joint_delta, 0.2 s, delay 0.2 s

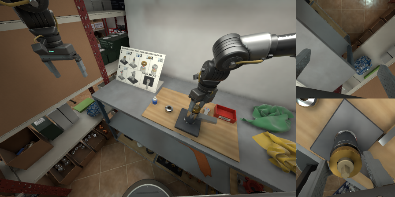R joints 125 36 -120 120 -69 20 -29, 460 -263 150, 0 0 -100, 33 -94 0, 57. L joints 139 29 -129 85 -84 42 134, 542 327 309, 0 0 -100, 0 100 0, 110. Torso joints 722. Base. Camera 132 -3 542, 72 -3 -70, -4 -100 0

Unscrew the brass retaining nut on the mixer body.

R491501516499484498997500 L500500500499500501499500 B500500500
